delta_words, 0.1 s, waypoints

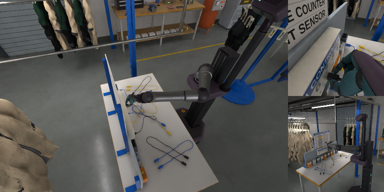R -120 878 655, -50 84 -20, -36 1 93, 6, tips 13 35 123, 15 66 125, 7 45 63, -10 43 56, -22 41 51. Base. Camera 1087, 1 76 65, 100 -1 0

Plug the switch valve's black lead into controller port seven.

R right 25 up 22 away 5 ccw 8 tipleft 1 open 2t501500499i500502500m500500501r501500500l500500500 B499500500
